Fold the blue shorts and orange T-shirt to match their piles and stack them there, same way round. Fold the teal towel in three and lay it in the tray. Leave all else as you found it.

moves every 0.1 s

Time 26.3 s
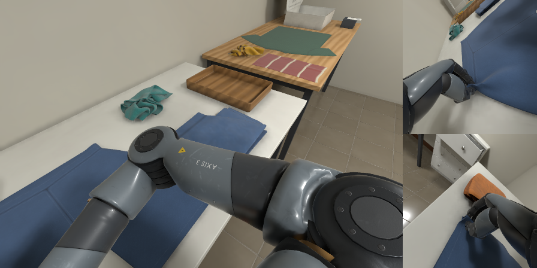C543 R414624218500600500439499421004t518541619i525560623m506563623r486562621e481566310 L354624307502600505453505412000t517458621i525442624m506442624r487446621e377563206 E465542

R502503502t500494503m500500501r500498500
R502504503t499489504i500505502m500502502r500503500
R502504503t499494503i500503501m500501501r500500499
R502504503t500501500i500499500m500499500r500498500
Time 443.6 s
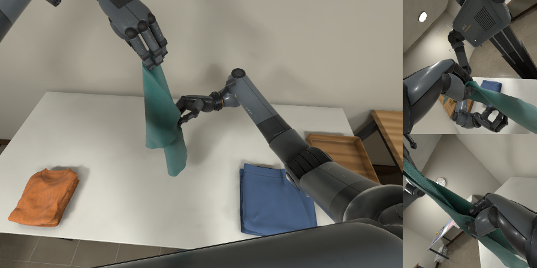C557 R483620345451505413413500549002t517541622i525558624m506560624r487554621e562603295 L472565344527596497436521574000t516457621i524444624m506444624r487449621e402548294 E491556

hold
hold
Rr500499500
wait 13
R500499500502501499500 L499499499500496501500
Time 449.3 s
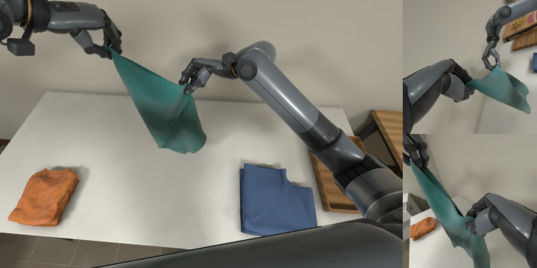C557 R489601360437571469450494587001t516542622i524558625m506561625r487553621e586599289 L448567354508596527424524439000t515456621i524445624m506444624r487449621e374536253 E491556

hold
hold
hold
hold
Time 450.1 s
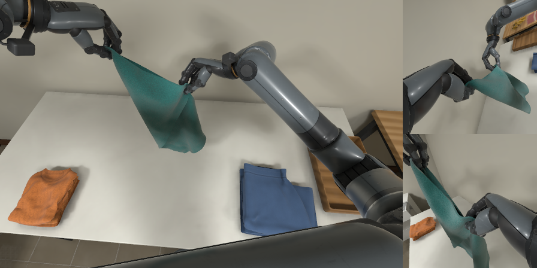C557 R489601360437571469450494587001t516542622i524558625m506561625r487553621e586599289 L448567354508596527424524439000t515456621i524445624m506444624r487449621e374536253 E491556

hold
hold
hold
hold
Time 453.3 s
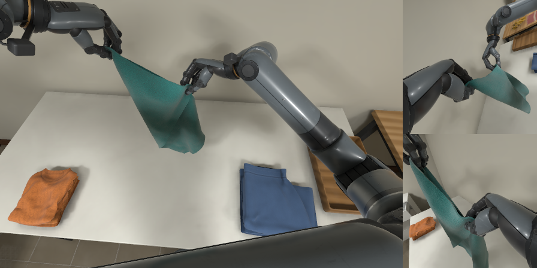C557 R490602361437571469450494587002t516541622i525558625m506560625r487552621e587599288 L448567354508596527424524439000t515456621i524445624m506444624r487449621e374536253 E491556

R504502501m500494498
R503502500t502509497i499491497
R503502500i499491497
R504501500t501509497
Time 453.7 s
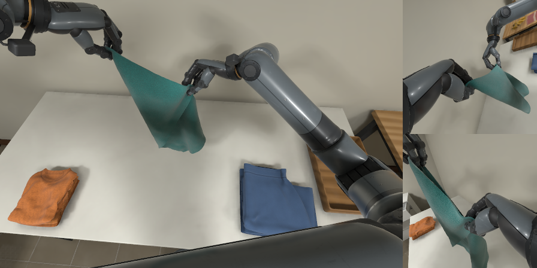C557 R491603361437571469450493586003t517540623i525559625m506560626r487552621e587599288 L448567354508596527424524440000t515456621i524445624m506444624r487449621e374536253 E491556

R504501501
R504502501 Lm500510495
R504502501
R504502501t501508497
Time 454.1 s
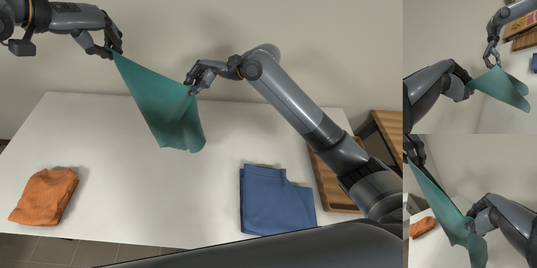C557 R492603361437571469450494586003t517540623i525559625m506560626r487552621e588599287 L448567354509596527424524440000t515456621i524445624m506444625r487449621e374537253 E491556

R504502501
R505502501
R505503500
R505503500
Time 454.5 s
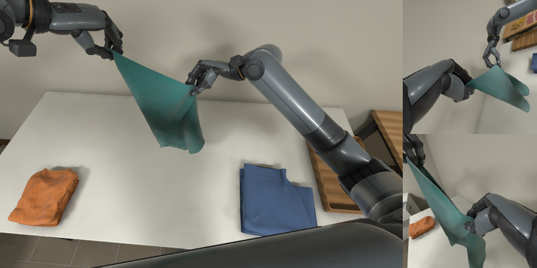C557 R494604361437571469450493586002t518540623i525559625m506559625r487552621e589599287 L448567354509596527424524440000t515456621i524445624m506443625r487449621e374537253 E491556

R505503501 Lt506472486
hold
Lt506472485
Li498519491m500512494r500501500
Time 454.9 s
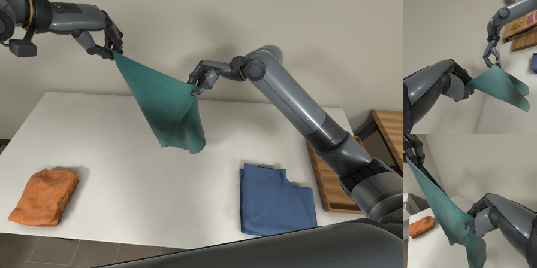C557 R494604362437571469450493586001t518541623i525559625m506558625r487552621e589599286 L448567354509596527424524440000t515456622i524444624m506443625r487449621e374537253 E491556

hold
hold
hold
hold
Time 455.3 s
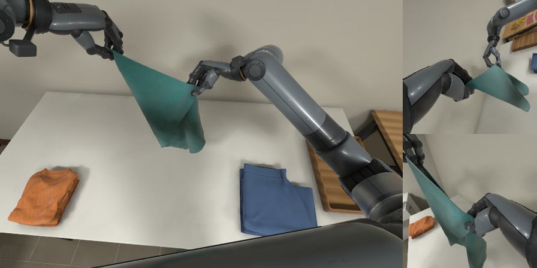C557 R494604362437571469450493586001t518541623i525559625m506558625r487552621e589599286 L448567354509596527424524440000t515456622i524444624m506442626r487450621e374537253 E491556

hold
hold
hold
hold
hold
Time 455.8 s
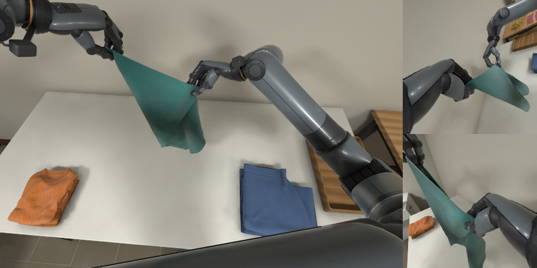C557 R494604362437571469450493586001t518541623i525559625m506558625r487552621e589599286 L448567354509596527424524440000t515456622i524444624m506442626r487450621e374537253 E491556

hold
hold
hold
hold
hold
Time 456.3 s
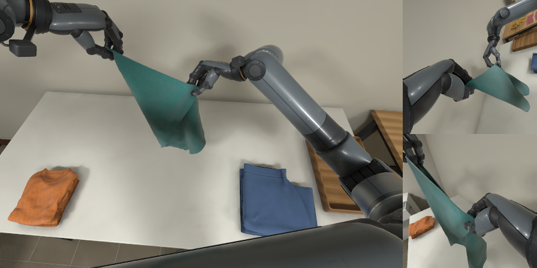C557 R494604362437571469450493586001t518541623i525559625m506558625r487552621e589599286 L448567354509596527424524440000t515456622i524444624m506442626r487450621e374537253 E491556

R502497502500502500500 L495499501500496500500
R503493504499503502500 L492501503500492500500
R504490505498503503500 L490503504501491500500
R504490505498503503500 L490503504501490500500
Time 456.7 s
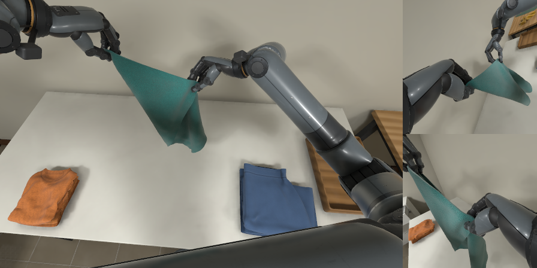C557 R495601363434569470453493588001t518541623i525559625m506558625r487552621e589599286 L446568355507596527429524433000t515456622i524444624m506442626r487450621e374537252 E491556

R503489506498503503500 L490503504501490500500
R503488506498503503500 L490504505501490500500
R503487506498504503500i499491497 L490504505501489500500
R503486506498504503500 L490504505501488500500
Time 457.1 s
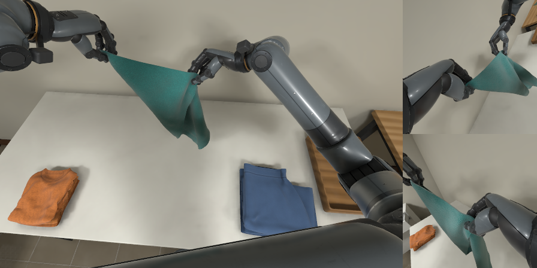C557 R495596365430565471458494590001t518541623i525560626m506558625r487552621e588599287 L442571357504596529440525424000t515456622i524444624m506442626r487450621e374537251 E491556

R503486506498504503500 L490504505501488501500
R503486506498504504500 L491505505500488501500
R503486507498503504500 L492505505500488500500
R503485507498503504500 L493505506501488500500
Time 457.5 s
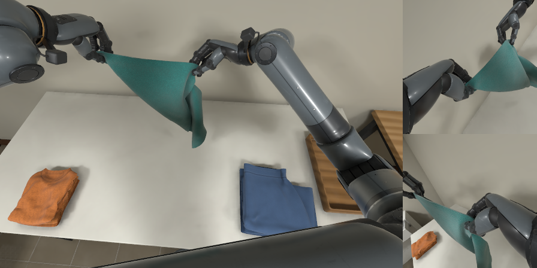C557 R496589369424560473463495593000t518541622i524558625m506557624r487552621e588598289 L438573359499596529457526414000t515455622i524445624m506443625r487450621e374539252 E491556

R501485505499504504500m500498499 L496506505501488499500m500512494
R500485505499504504500 L496506504501489499500
R500485505499503503500 L497506504501489499500
R499486505499503503500 L497505504501489499500
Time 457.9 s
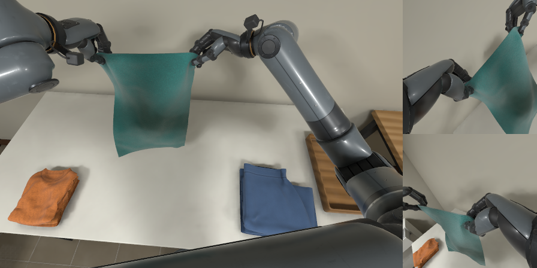C557 R496582371420555476469495595000t518541622i524558625m506557624r487552621e587598290 L437576362495595530473528408000t515455622i524445624m506443625r487450621e374543254 E491556

R499487504498503504500 L497505505500490499500
R500487504498503504500 L498506505500490500500e502505509
R500488504499503503500 L499505504501490500500
R499488504499502503500 L499504504501491499500
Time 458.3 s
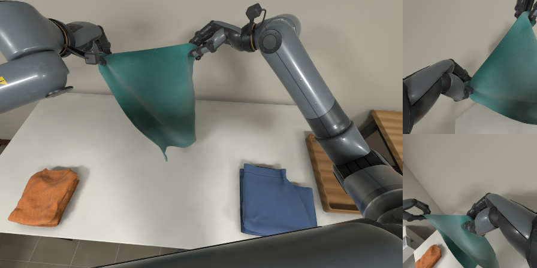C557 R495577373416550479473496596000t518541622i524558625m506557624r487552621e586597291 L436578364492595530487529405000t515455622i524445624m506443625r487450621e375546257 E491556

R499489503499502503500 L499504503500492499500
R499490503499502503500 L500503503500493500500
L500501502501495500500
R500498500500501500500
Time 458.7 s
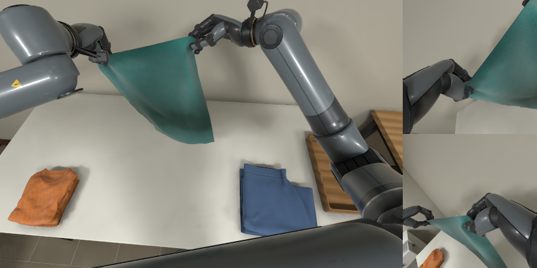C557 R495574374414547480475496597000t518541622i524558625m506557624r487552621e585597292 L436579365490595530496529404000t515455622i524445624m506443625r487450621e376549260 E491556

hold
L500500499
hold
hold
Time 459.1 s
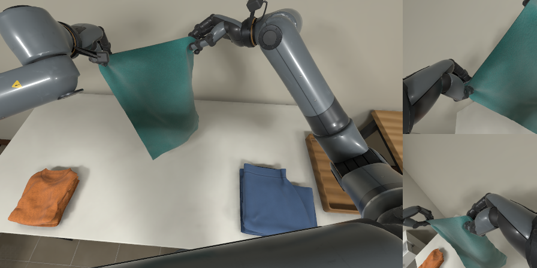C557 R495574374414548481476496597000t518541622i524558625m506557624r487552621e585597292 L436579365490595530496529405000t515455622i524445624m506443625r487450621e376549260 E491556

L499501500
hold
hold
hold
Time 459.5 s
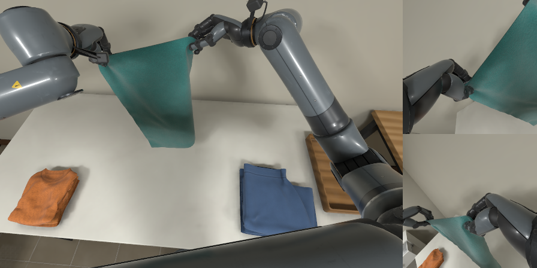C557 R495574374414548481476496597000t518541622i524558625m506557624r487552621e585597292 L436580365490595530496529405000t515455622i524445624m506443625r487450621e376549260 E491556

hold
hold
hold
hold
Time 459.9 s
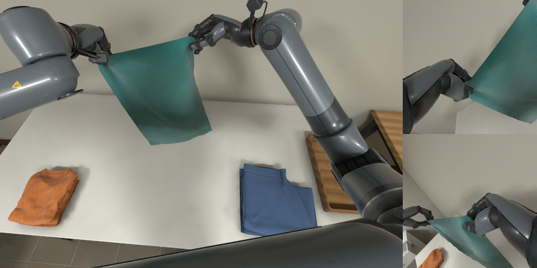C557 R495574374414548481476496597000t518541622i524558625m506557624r487552621e585597292 L436580365490595530496529405000t515455622i524445624m506443625r487450621e376549260 E491556

hold
hold
hold
hold
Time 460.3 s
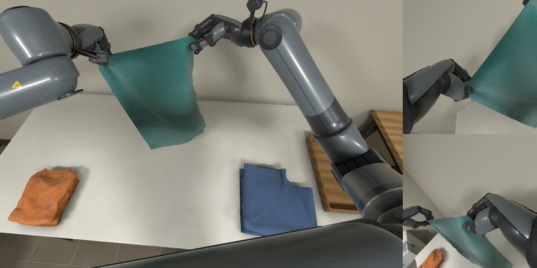C557 R495574374414548481476496597000t518541622i524558625m506557624r487552621e585597292 L436580365490595530496529405000t515455622i524445624m506443625r487450621e376549260 E491556

hold
hold
hold
hold
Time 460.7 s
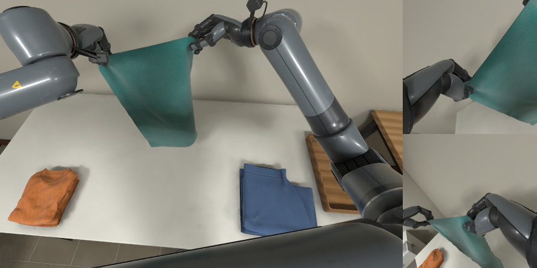C557 R495574374414548481476496597000t518541622i524558625m506557624r487552621e585597292 L436580365490595530496529405000t515455622i524445624m506443625r487450621e376549260 E491556

hold
hold
hold
hold
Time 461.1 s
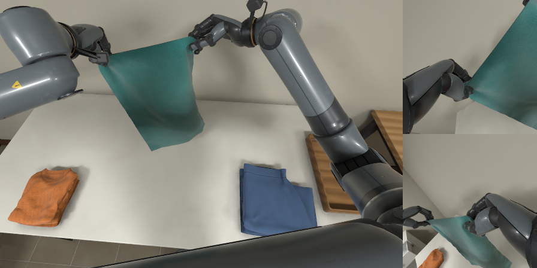C557 R495574374414548481476496597000t518541622i524558625m506557624r487552621e585597292 L436580365490595530496529405000t515455622i524445624m506443625r487450621e376549260 E491556

hold
hold
hold
hold
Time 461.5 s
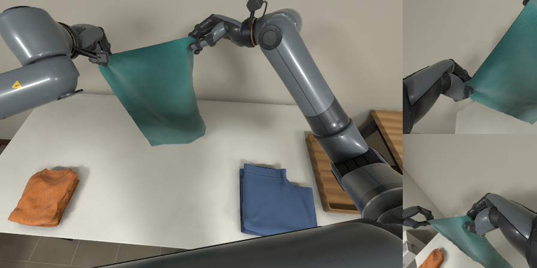C557 R495574374414548481476496597000t518541622i524558625m506557624r487552621e585597292 L436580365490595530496529405000t515455622i524445624m506443625r487450621e376549260 E491556

hold
hold
hold
hold
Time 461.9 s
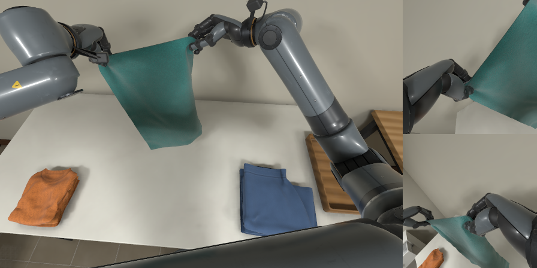C557 R495574374414548481476496597000t518541622i524558625m506557624r487552621e585597292 L436580365490595530496529405000t515455622i524445624m506443625r487450621e376549260 E491556

hold
hold
hold
hold
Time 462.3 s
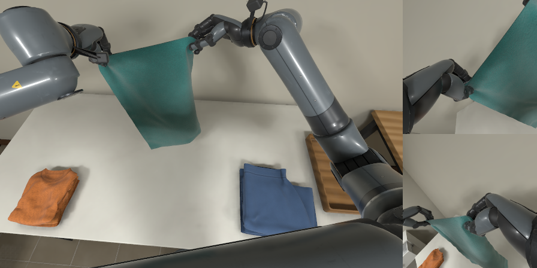C557 R495574374414548481476496597000t518541622i524558625m506557624r487552621e585597292 L436580365490595530496529405000t515455622i524445624m506443625r487450621e376549260 E491556

hold
hold
hold
hold
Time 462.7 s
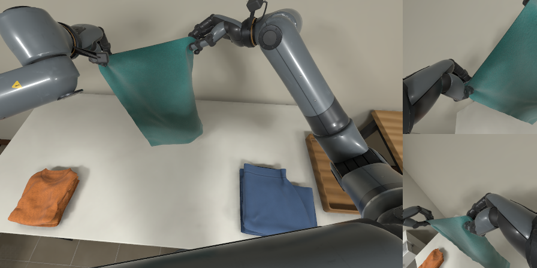C557 R495574374414548481476496597000t518541622i524558625m506557624r487552621e585597292 L436580365490595530496529405000t515455622i524445624m506443625r487450621e376549260 E491556

hold
hold
hold
hold
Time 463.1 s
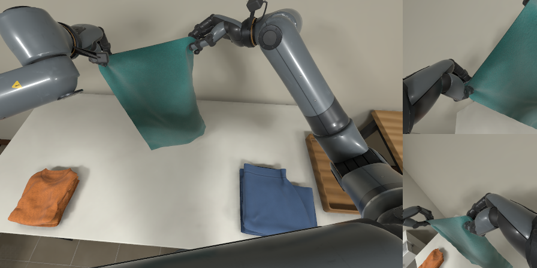C557 R495574374414548481476496597000t518541622i524558625m506557624r487552621e585597292 L436580365490595530496529405000t515455622i524445624m506443625r487450621e376549260 E491556

hold
hold
hold
hold
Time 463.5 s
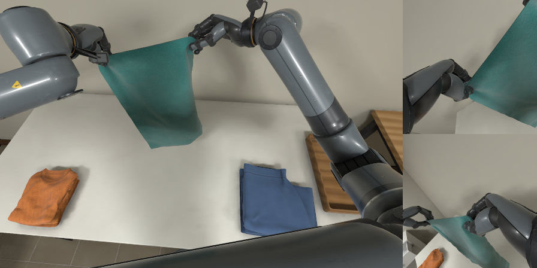C557 R495574374414548481476496597000t518541622i524558625m506557624r487552621e585597292 L436580365490595530496529405000t515455622i524445624m506443625r487450621e376549260 E491556

hold
hold
hold
hold
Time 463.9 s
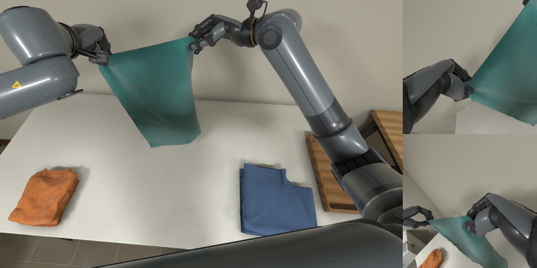C557 R495574374414548481476496597000t518541622i524558625m506557624r487552621e585597292 L436580365490595530496529405000t515455622i524445624m506443625r487450621e376549260 E491556

hold
hold
hold
hold
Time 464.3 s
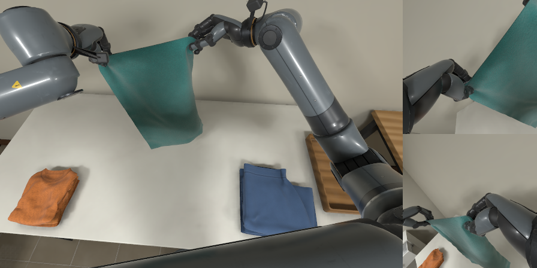C557 R495574374414548481476496597000t518541622i524558625m506557624r487552621e585597292 L436580365490595530496529405000t515455622i524445624m506443625r487450621e376549260 E491556

hold
hold
hold
hold
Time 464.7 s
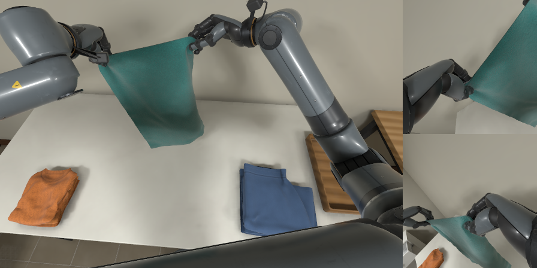C557 R495574374414548481476496597000t518541622i524558625m506557624r487552621e585597292 L436580365490595530496529405000t515455622i524445624m506443625r487450621e376549260 E491556

hold
hold
hold
hold
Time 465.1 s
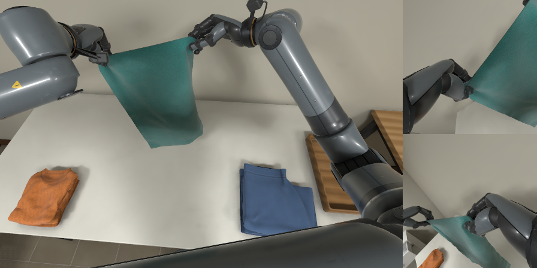C557 R495574374414548481476496597000t518541622i524558625m506557624r487552621e585597292 L436580365490595530496529405000t515455622i524445624m506443625r487450621e376549260 E491556

hold
hold
hold
hold
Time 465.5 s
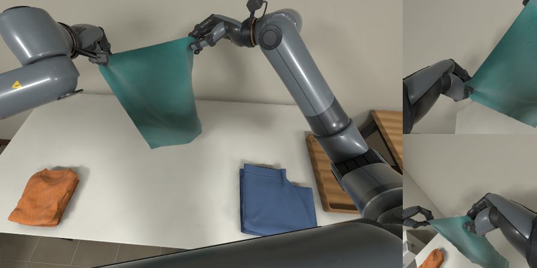C557 R495574374414548481476496597000t518541622i524558625m506557624r487552621e585597292 L436580365490595530496529405000t515455622i524445624m506443625r487450621e376549260 E491556

hold
hold
hold
hold
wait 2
